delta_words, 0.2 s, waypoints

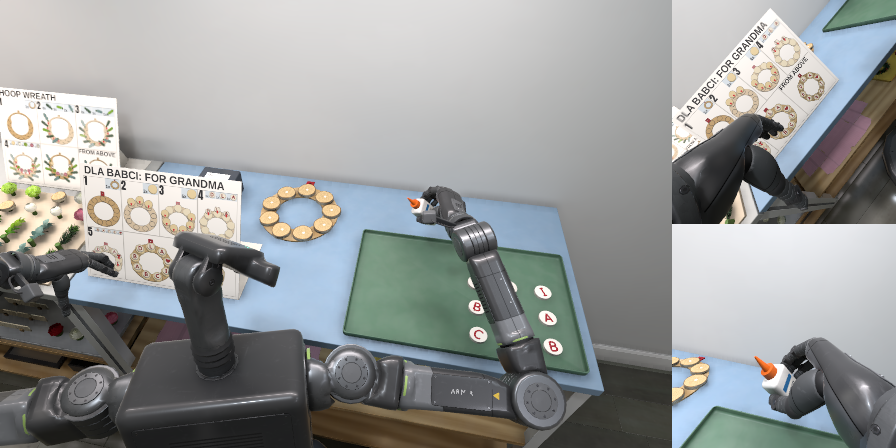R 213 717 765, -41 74 54, 29 -46 84, 38, tips 15 19 125, 20 72 125, 4 72 125, -12 71 121, -28 69 109. L -537 733 530, 3 100 3, -52 4 -86, 96, tips 15 12 123, 21 -106 124, 4 -106 125, -13 -107 122, -28 -104 102. Base. Camera 880, -1 71 70, 100 1 0

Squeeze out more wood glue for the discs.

R right 61 down 3 near 11 tipaway 4 cw 20 tipleft 12 close 15t500512498i500493499m500497499r500498499l500500500 L right 0 tipaway 0
